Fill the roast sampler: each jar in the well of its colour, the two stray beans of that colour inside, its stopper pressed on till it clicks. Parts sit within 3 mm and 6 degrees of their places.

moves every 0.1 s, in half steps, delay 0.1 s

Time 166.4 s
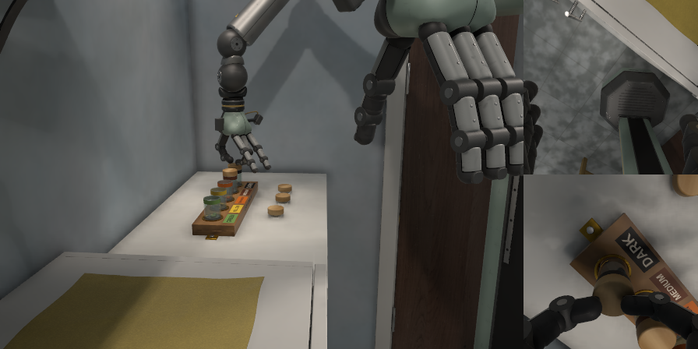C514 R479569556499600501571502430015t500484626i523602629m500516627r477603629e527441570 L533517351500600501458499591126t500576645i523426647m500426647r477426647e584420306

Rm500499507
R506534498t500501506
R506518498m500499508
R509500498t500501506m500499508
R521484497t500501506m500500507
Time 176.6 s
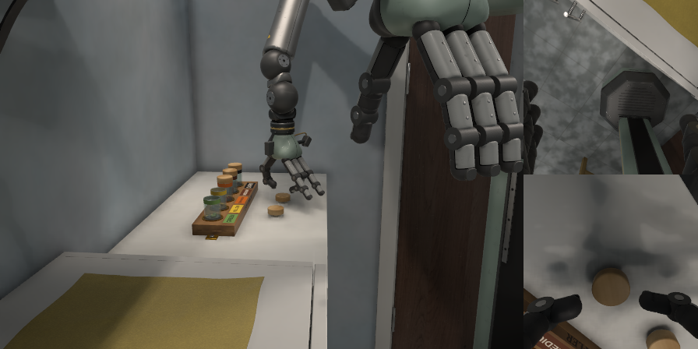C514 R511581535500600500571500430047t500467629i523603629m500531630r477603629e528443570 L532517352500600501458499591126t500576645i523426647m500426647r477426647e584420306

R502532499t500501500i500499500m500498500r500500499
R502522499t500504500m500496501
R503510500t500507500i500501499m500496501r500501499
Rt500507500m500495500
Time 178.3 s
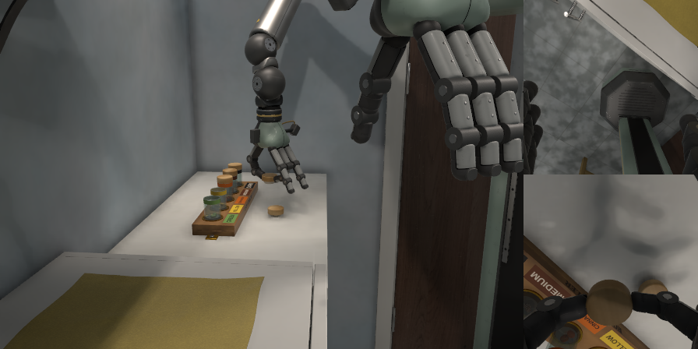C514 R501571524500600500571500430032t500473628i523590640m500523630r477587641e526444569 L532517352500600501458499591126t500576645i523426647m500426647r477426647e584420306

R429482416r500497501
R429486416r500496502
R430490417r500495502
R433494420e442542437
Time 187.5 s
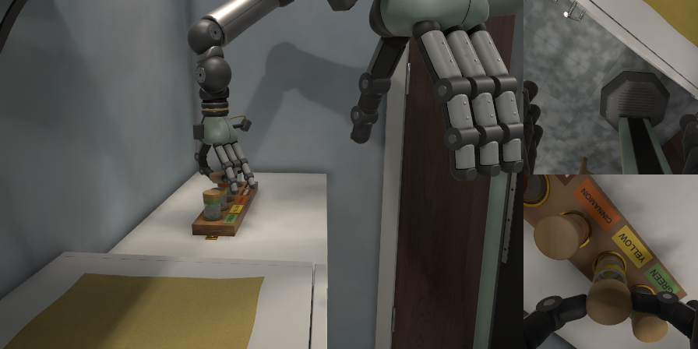C514 R473566506500600500572500430032t500473629i523588641m500523630r477580645e512457557 L532517352500600501458499591126t500576645i523426647m500426647r477426647e585420306

R504520499
R503512500t500504499m500493498
R503506500t500502499m500498499
R503504500t500499500m500500499
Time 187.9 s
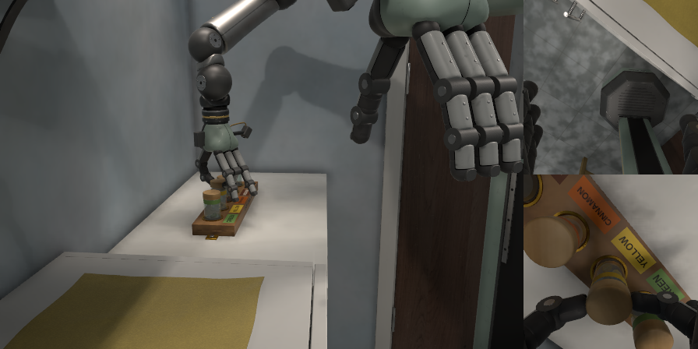C514 R474570506500600500571500430032t500473629i523589640m500523630r477580645e512459556 L532517352500600501458499591126t500576645i523426647m500426647r477426647e585420306

R502502499m500501500
Rt500499500
Rt500499500m500501500
R503496500t500498500
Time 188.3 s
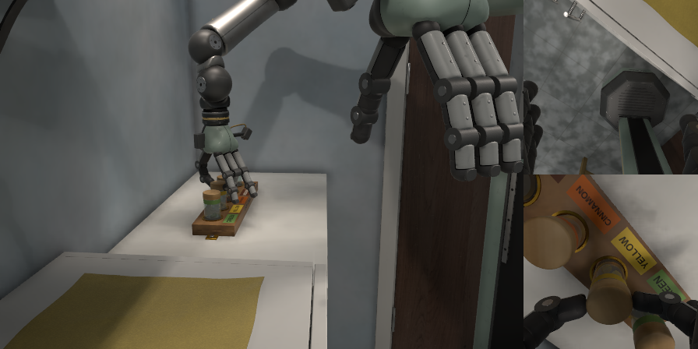C514 R474571506500600500572500430035t500472629i523589640m500525631r477580645e512459556 L532517352500600501458499591126t500576645i523426647m500426647r477426647e585420306

R501484502t500495500m500505499r500502499
R500472503t500503500i500514489m500499500r500523484
R501472502t500508500m500494500
R502478499t500512500m500489500
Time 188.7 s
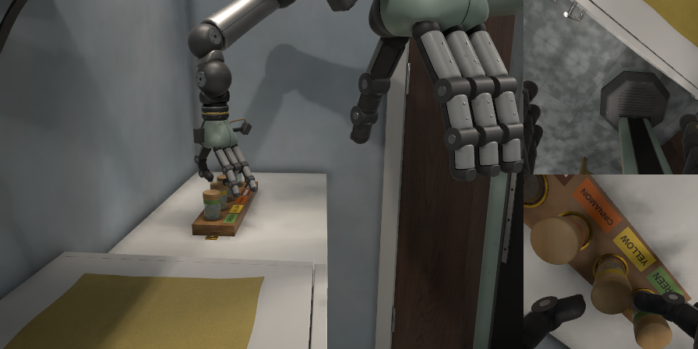C514 R473567506500600500572500430038t500471629i523596635m500526630r477592638e512458557 L532517352500600501458499591126t500576645i523426647m500426647r477426647e585420306

R502490499t500504500m500498500
Rt500502499i500500499m500498499r500501500
R503504500t500497500i500501499m500499500r500501499
R503504500t500501500i500501499m500496500
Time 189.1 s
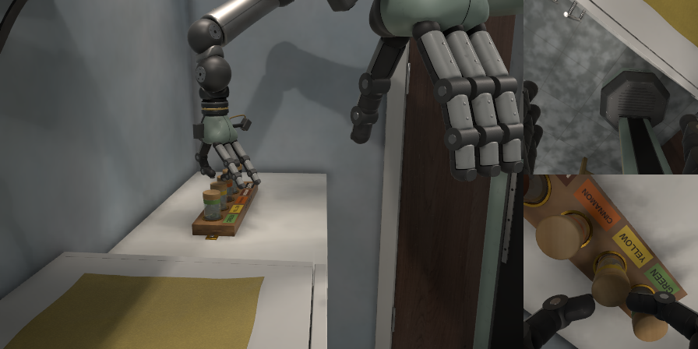C514 R473566506500600500572500430025t500478629i523601630m500520630r477602629e512457557 L532517352500600501458499591126t500576645i523426647m500426647r477426647e585420306

R503502500t500504501m500496501
Rt500505500m500496500
Rt500505500
Rt500500499
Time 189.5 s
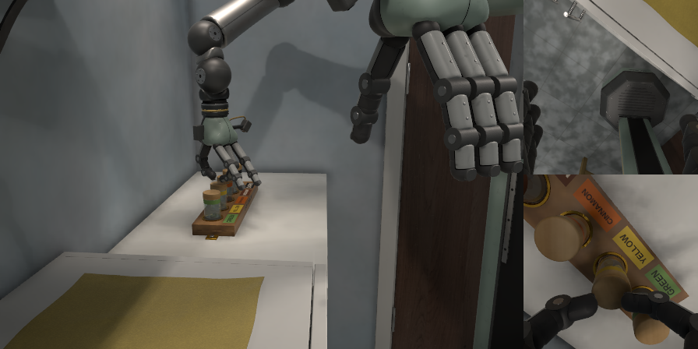C514 R473566506500600500572500430018t500480629i523603629m500516630r477602629e512457557 L532517352500600501458499591126t500576645i523426647m500426647r477426647e585420306

Rt500500499
R502502499
R503508500t500502499i500498501m500497498r500499501
R503512500t500501500i500499500m500500501r500500501
R503514497m500499500
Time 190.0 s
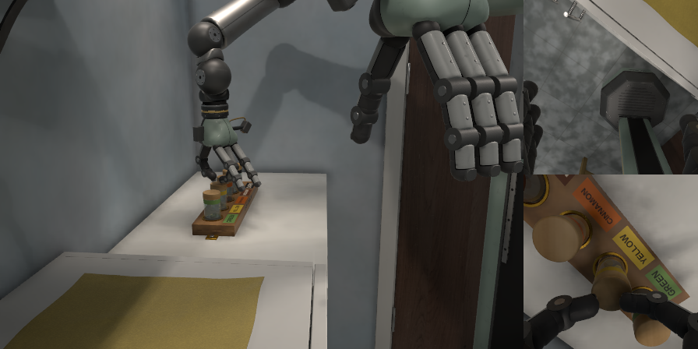C514 R473567506500600500571500430015t500481628i523602630m500514630r477602629e512458557 L532517352500600501458499591126t500576645i523426647m500426647r477426647e585420306

R503516497t500503500i500499501m500496499r500497503
R504524499t500505499i500498502m500493498r500494505
R504532499i500495504m500494498r500494505
R506534500t500503501i500494505r500494505
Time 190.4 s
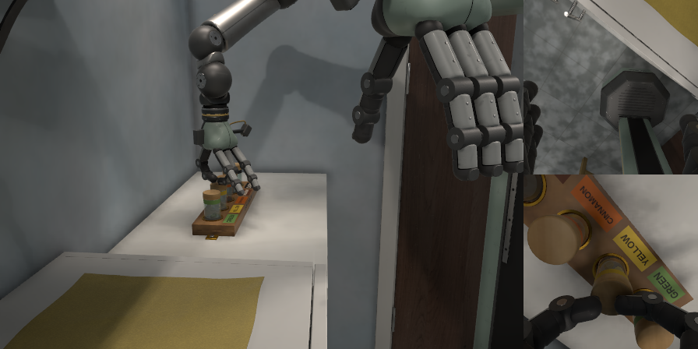C514 R473569506499600500571500430007t500485625i523600630m500509626r477600631e512459556 L533517352500600501458499591126t500576645i523426647m500426647r477426647e584420306

R507532502i500494505m500500503r500494505
Rt500498506i500493505m500503505r500493505
Ri500493504m500504506r500494504
Rt500496507i500493504m500506507r500497502
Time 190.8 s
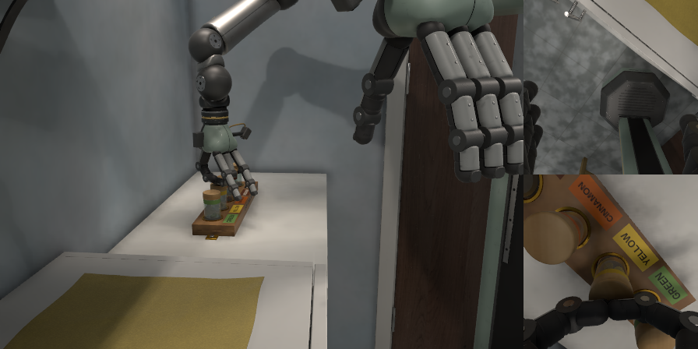C514 R473570506499600500571501430000t500490621i523593636m500505622r477593637e512459556 L533517352500600501458499591126t500576645i523426647m500426647r477426647e584420306

Rt500495507i500495503m500507507r500498501
Ri500498502r500499500
R510532505i500501500m500508508r500502499
Rt500494508i500504498r500503498
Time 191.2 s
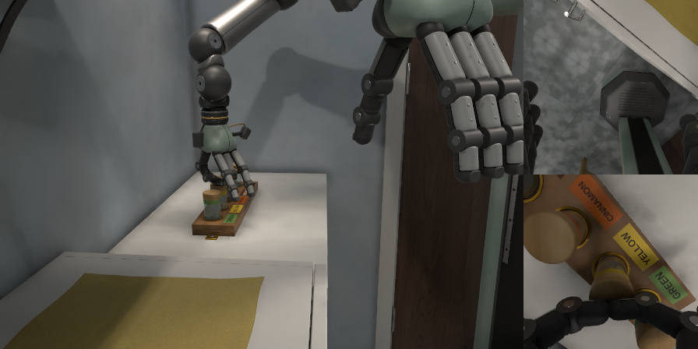C514 R473570506499600500571501430000t500490621i523587640m500505622r477588640e512460556 L533517352500600501458499591126t500576645i523426647m500426647r477426647e584420306

Ri500506496r500504497
Ri500506496r500506495
Ri500506496m500509508r500509493
Ri500505497
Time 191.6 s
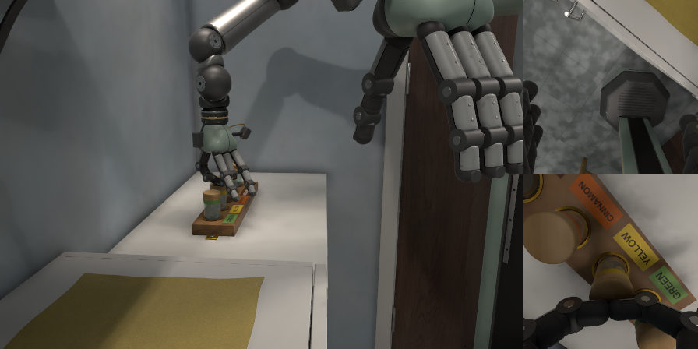C514 R473570506499600500571501430000t500490621i523592637m500505622r477590639e512460556 L533517351500600501458499591126t500576645i523426647m500426647r477426647e584420306

R510520505i500504497r500507494
R510502505r500506495
R513470502i500502498
R519432497
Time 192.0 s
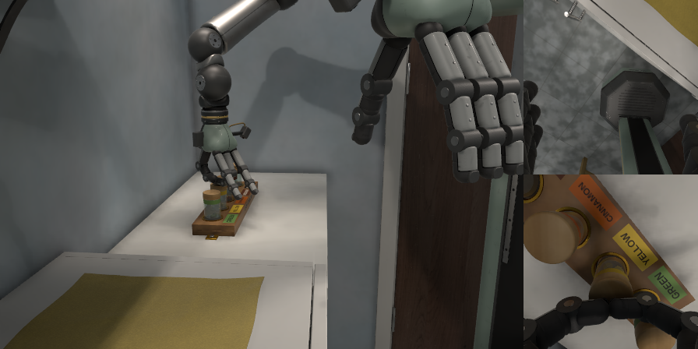C514 R473570506499600500572500430000t500489623i523596635m500507625r477595635e512459556 L532517352500600501458499591126t500576645i523426647m500426647r477426647e584420306

R535412483t500496502i500503498m500504502
R560420471t500490502i500503498m500510502r500504496
R567450468t500483503i500504497m500516502
R554476471t500483502i500504496m500517502
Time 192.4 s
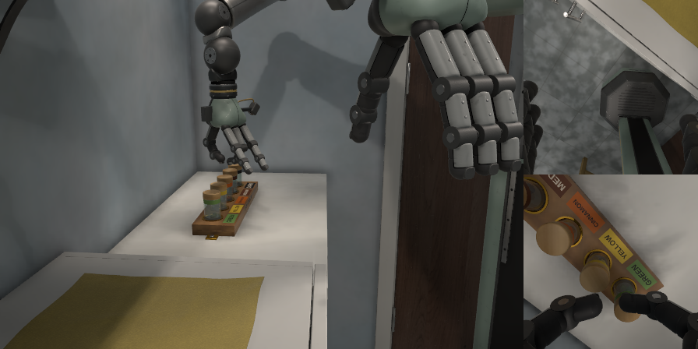C514 R482553502500600500572500430021t500480629i523598633m500519631r477598633e515452561 L532517352500600501458499591126t500576645i523426647m500426647r477426647e585420306

R535492480i500504496r500502498
R516498491
Rt500497500
Ri500501499
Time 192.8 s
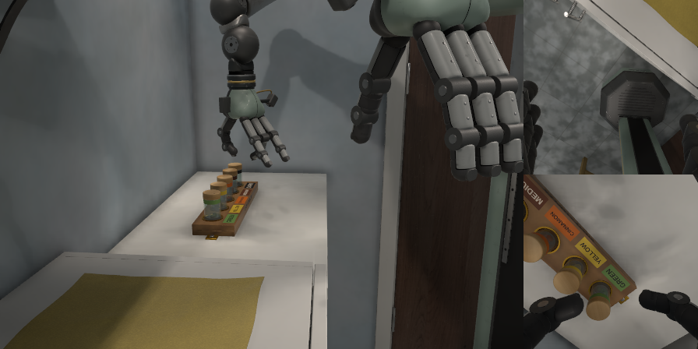C514 R488551498500600500571500430047t500467630i523601630m500532632r477596635e515452561 L532517352500600501458499591126t500576645i523426647m500426647r477426647e585420306

hold
hold
hold
hold
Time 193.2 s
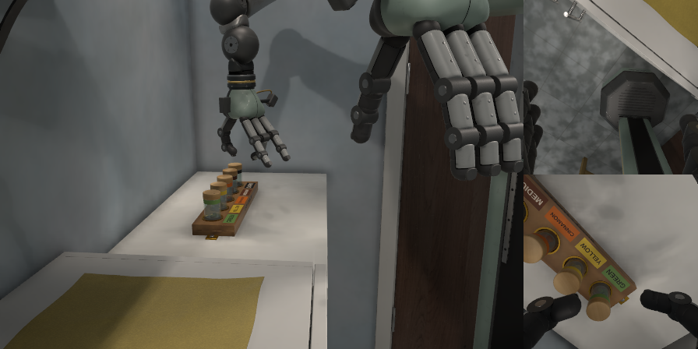C514 R489551499500600500571500430050t500465630i523602629m500533632r477596635e515452561 L532517352500600501458499591126t500576645i523426647m500426647r477426647e585420306

hold
hold
hold
hold
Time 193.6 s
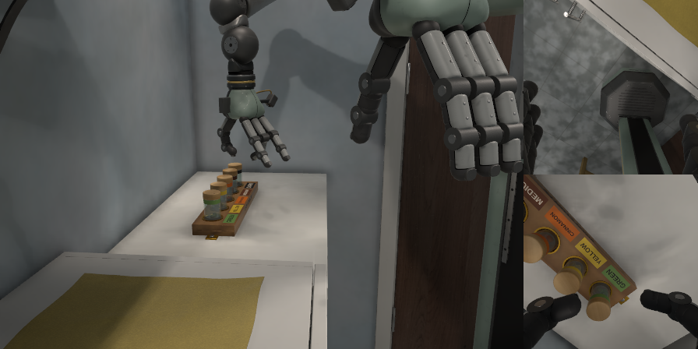C514 R488551499500600500572500430050t500465630i523602629m500533632r477596635e515452561 L532517352500600501458499591126t500576645i523426647m500426647r477426647e585420306

hold
hold
hold
hold
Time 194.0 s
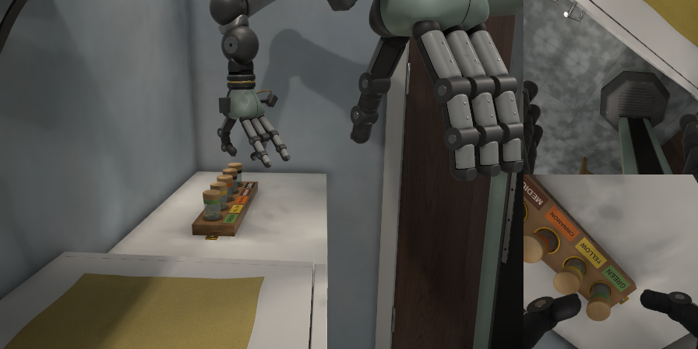C514 R488551499500600500572500430050t500465630i523602629m500533632r477596635e515452561 L532517352500600501458499591126t500576645i523426647m500426647r477426647e585420306

done
